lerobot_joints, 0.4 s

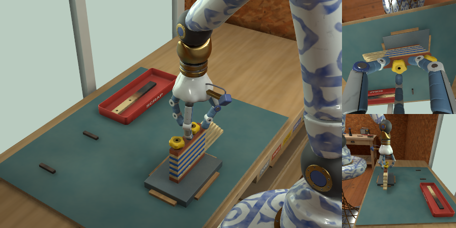R joints 13 13 -6 123 2 44 -71, 407 -112 997, 0 0 -100, 63 77 0, 47, tips 0 -31 147, 27 16 146, -28 16 146. Torso joints 577. Base. Camera -34 610 1638, 46 -67 -58, -83 -56 -1
{"j1.pos": 12.8, "j2.pos": 13.3, "j3.pos": -5.7, "j4.pos": 122.9, "j5.pos": 2.1, "j6.pos": 43.7, "j7.pos": -70.6, "grip.pos": 33, "thumb_x.pos": 0.0, "thumb_y.pos": -31.3, "thumb_z.pos": 146.7, "index_x.pos": 27.2, "index_y.pos": 15.6, "index_z.pos": 146.2, "middle_x.pos": -27.6, "middle_y.pos": 16.0, "middle_z.pos": 146.5, "t1.pos": 577.0, "forward.pos": 0.0, "left.pos": 0.0, "turn_left.pos": 0.0}

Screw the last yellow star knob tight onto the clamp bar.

{"j1.pos": 19.9, "j2.pos": 13.2, "j3.pos": 2.2, "j4.pos": 122.9, "j5.pos": -0.8, "j6.pos": 43.6, "j7.pos": -116.4, "grip.pos": 24, "thumb_x.pos": 0.0, "thumb_y.pos": -23.5, "thumb_z.pos": 146.7, "index_x.pos": 21.6, "index_y.pos": 12.7, "index_z.pos": 146.2, "middle_x.pos": -21.6, "middle_y.pos": 12.9, "middle_z.pos": 146.5, "t1.pos": 577.1, "forward.pos": 0.0, "left.pos": 0.0, "turn_left.pos": 0.0}
